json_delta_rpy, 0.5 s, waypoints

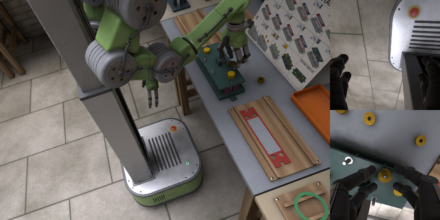R 397 -96 899, 0 0 -100, 37 -93 0, 30, tips 18 -23 147, 18 23 147, -18 23 147, -18 -23 147. L 66 215 525, -24 12 -96, -2 -99 -12, 126, tips 18 74 147, 18 -74 147, -18 -74 147, -18 74 147. Base. Camera 21 -769 1601, 7 62 -78, 94 -30 -15

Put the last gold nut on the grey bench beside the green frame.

{"right": {"position": {"x": 5.3, "y": 2.6, "z": 0.0}, "rotation": {"roll": 0.1, "pitch": 0.0, "yaw": -62.3}, "thumb": {"thumb_x": 0.0, "thumb_y": 0.1, "thumb_z": 0.0}, "index": {"index_x": 0.0, "index_y": -0.2, "index_z": -0.1}, "middle": {"middle_x": 0.0, "middle_y": 0.1, "middle_z": 0.0}}, "left": {"position": {"x": 0.1, "y": 0.0, "z": 0.0}, "rotation": {"roll": 0.0, "pitch": -0.1, "yaw": 0.0}}, "base": {"forward": 0.1, "left": 0.0, "turn_left": 0.0}}
